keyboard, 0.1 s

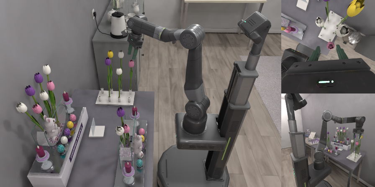R -69 770 1309, -25 96 -10, -48 -3 88, 54. Base. Camera 1123, -1 64 77, 100 1 0

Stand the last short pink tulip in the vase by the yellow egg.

> f7 w1
